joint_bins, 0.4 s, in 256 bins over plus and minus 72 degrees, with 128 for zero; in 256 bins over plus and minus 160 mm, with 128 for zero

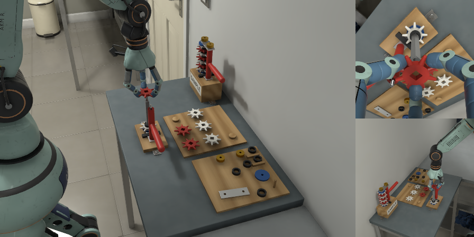R joints -14 2 127 -6 42 1, 338 73 166, 4 -3 -100, 95 30 3, 34, tips 0 -19 147, 21 12 146, -27 17 147. Torso joints 274. Base. Camera 172 -846 771, 23 76 -61, 96 -29 0

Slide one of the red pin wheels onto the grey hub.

128 133 131 127 120 129 34 128 128 128 128 128 128 128 128 128 128 128 128 128
